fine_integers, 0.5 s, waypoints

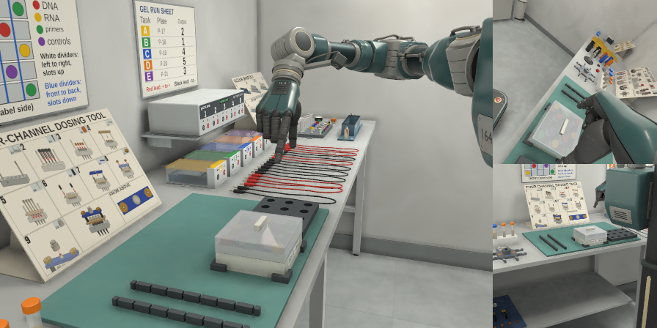R 395 -224 225, 0 0 -100, 29 96 0, 71, tips 15 -12 123, 16 105 124, 6 43 74, -10 40 66, -21 39 59. Camera 420 603 439, 6 -96 -28, -100 -6 -2
39507,-22405,22489,-4569,-31031,-54,7110,1478,-1202,12305,1557,10498,12399,600,4318,7404,-997,3981,6609,-2126,3935,5930

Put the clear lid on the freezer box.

done
